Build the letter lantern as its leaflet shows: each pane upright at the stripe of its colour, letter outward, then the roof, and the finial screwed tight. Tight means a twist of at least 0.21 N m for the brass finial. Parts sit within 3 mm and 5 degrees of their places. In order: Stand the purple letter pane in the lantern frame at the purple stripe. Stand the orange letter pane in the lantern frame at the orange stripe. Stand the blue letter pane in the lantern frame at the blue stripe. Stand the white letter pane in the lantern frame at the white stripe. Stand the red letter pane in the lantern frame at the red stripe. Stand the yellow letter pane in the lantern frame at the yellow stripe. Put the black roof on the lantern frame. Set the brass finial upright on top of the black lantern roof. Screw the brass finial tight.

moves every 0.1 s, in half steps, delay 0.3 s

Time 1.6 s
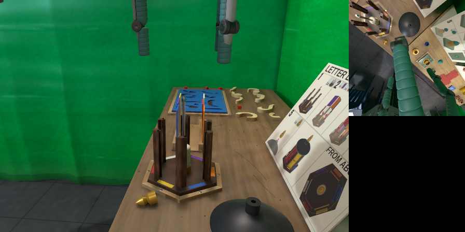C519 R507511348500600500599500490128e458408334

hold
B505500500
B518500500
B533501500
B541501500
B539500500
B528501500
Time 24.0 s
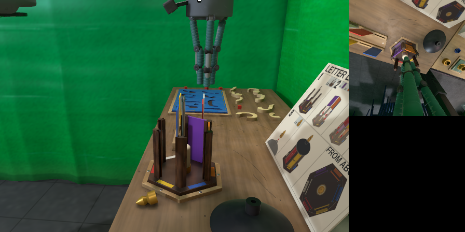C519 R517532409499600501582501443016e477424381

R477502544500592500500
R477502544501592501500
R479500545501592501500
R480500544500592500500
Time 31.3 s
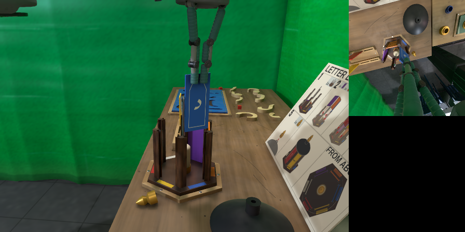C519 R511526389497600498542500409008e472416370

R499520499
R500534500
R499548501
R499562501
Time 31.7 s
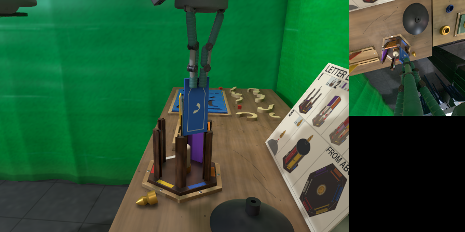C519 R511529389497600498542500409008e473417370

R500574500
R500580500503500500500
R499578501
R499564501
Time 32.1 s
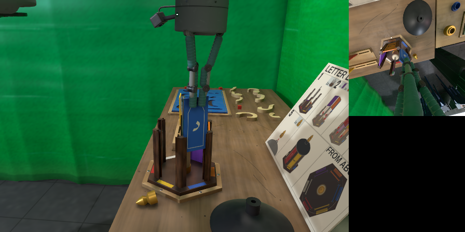C519 R511541389497600498542500409008e478421373

R499548501
R499532501
R499518501
R499508501
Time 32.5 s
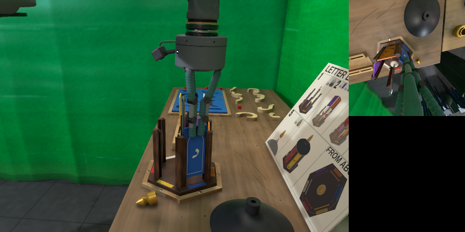C519 R511557389497600499542500409008e487431377

hold
hold
R499500501500498500510
R499500501500498500507
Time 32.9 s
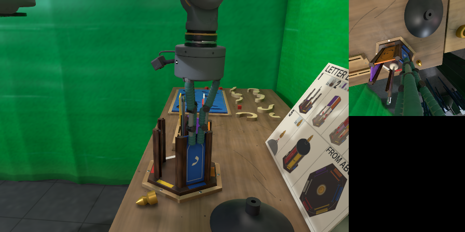C519 R511560389497600499542501409008e489434378

hold
hold
R501492501
R501476501
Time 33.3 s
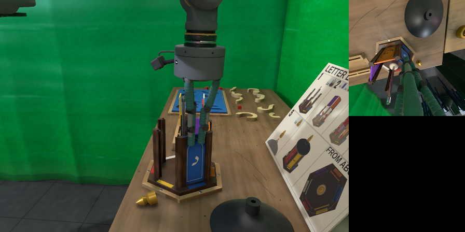C519 R510560389497600499543500410016e489434378

R500448500
R500416500
R500396506500498500500
R504392517501496499500
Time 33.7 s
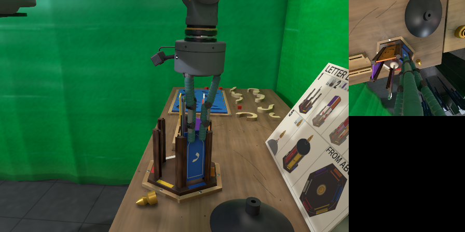C519 R511557389497600499543500410016e488432377

R510416546504486496500
R515458586509472490500
R518488615513462485500
R520498625516460485500
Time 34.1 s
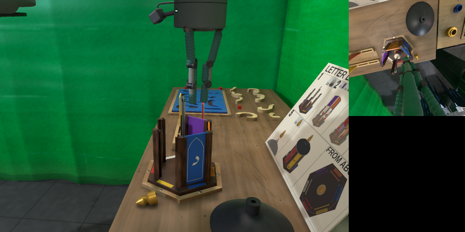C519 R511534392499600501545501411016e476420373

R519500624518460486500
R521500621520460486500
R520500622522460487500
R520500622522460490500
